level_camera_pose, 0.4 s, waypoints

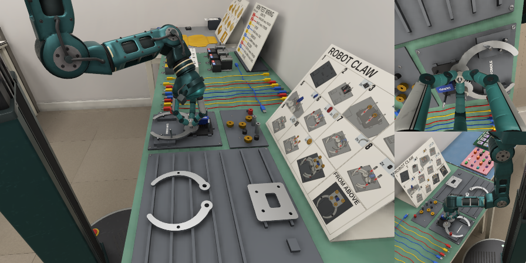R -29 398 615, 0 100 0, -76 0 65, 12, tips 0 -15 152, 12 7 151, -12 7 151. Base. Camera 446, -1 58 81, 100 2 0
R493599404500600500424500565012t500500500i500500500m500500500 B500500500

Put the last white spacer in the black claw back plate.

R493602404500600500424500565000t500508496i492493495m507493495
